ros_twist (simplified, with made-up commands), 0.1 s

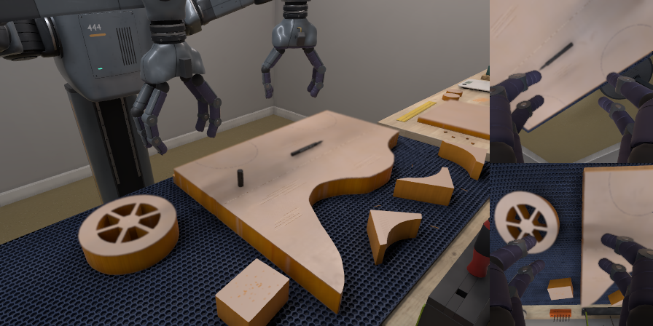R 624 -67 208, -1 0 -100, 0 100 0, 100, tips 22 -63 176, 22 56 176, -22 56 176, -22 -56 176. L 590 295 221, -1 0 -100, -63 -78 1, 101, tips 22 64 176, 22 -56 176, -22 -56 176, -22 56 176. Camera 1157 -336 456, -68 55 -48, 64 77 -3

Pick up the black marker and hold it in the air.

right_twist: {linear: {x: 0.062, y: 0.134, z: -0.049}, angular: {x: 0.00, y: 0.00, z: 0.00}}
right_gripper: {position: 0.082}
right_thumb: {thumb_x: 0.000, thumb_y: 0.036, thumb_z: 0.001}
right_index: {index_x: 0.000, index_y: -0.030, index_z: 0.000}
right_middle: {middle_x: 0.000, middle_y: -0.030, middle_z: 0.000}
right_ring: {ring_x: 0.000, ring_y: 0.030, ring_z: 0.000}
left_twist: {linear: {x: 0.059, y: 0.008, z: -0.117}, angular: {x: 0.07, y: -0.04, z: -0.88}}
left_gripper: {position: 0.083}
left_thumb: {thumb_x: 0.000, thumb_y: -0.034, thumb_z: 0.000}
left_index: {index_x: 0.000, index_y: 0.043, index_z: -0.010}
left_middle: {middle_x: 0.000, middle_y: 0.043, middle_z: -0.010}
left_ring: {ring_x: 0.000, ring_y: -0.044, ring_z: -0.010}
